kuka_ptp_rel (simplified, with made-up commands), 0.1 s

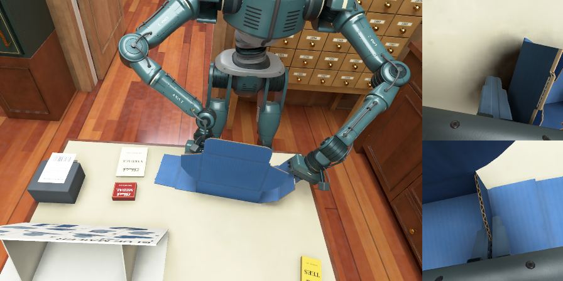R joints 64 44 -106 101 33 -58 90, 473 -208 18, 44 -6 -90, -13 -99 0, 2. L joints 68 30 -99 73 98 -46 28, 507 87 35, 3 -44 -90, -14 -89 43, 0. Torso joints 444. Base. Camera 1026 -233 809, -67 6 -74, 0 100 8

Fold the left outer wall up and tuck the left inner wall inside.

R: PTP_REL {A1 0.01, A2 0.01, A3 0.00, A4 0.07, A5 -0.04, A6 -0.06, A7 0.04}
R: GRIP(0.0)
L: PTP_REL {A1 0.76, A2 0.45, A3 -0.26, A4 2.21, A5 -1.71, A6 1.15, A7 2.96}
